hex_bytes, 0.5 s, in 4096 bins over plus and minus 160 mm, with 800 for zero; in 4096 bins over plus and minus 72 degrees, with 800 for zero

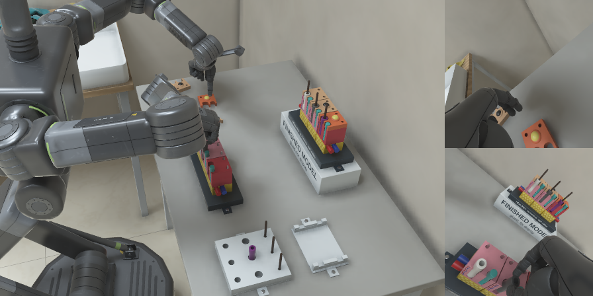R -55 899 1001, 3 100 1, 96 -3 28, 5, tips 15 31 124, 16 59 126, 6 44 66, -10 42 59, -21 41 53. L -60 963 1355, 0 100 -1, 23 0 -97, 72, tips 15 -3 124, 24 -90 126, 7 -90 125, -10 -40 66, -22 -39 59. Base. Camera 1037, -1 68 73, 100 1 0

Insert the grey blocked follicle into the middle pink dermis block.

8027F988F800800800FFF8008008008008008008008008008008008008008008008008008008008008003EE800800800800800800800800800800800800800800800800800800
